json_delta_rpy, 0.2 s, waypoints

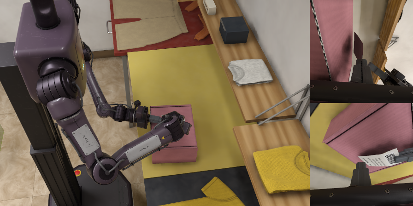R 506 -95 196, 30 45 -84, -82 57 1, 0. L 439 -14 157, 94 -35 0, 0 0 100, 0. Base. Camera 272 -982 1397, 9 65 -75, 99 -14 -1

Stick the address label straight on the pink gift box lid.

{"right": {"position": {"x": 10.6, "y": 22.9, "z": -11.2}, "rotation": {"roll": -0.4, "pitch": 0.1, "yaw": 0.3}}, "left": {"position": {"x": -0.9, "y": -0.3, "z": -10.7}, "rotation": {"roll": 0.6, "pitch": 6.1, "yaw": 0.0}}, "base": {"forward": 0.0, "left": -0.2, "turn_left": 0.0}}
